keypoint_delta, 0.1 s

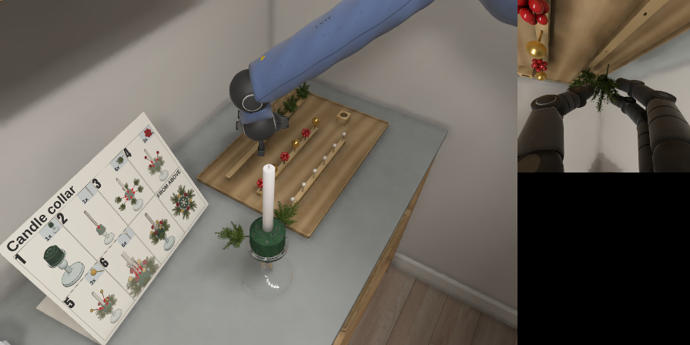R 8 794 947, 4 62 79, -100 -2 6, 30, tips 0 -27 176, 15 28 178, -15 22 178. Base. Camera 898, 0 73 68, 100 0 0

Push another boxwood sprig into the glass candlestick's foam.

R500498500486500500516501498t500502499i500498499m500498499 B500500500
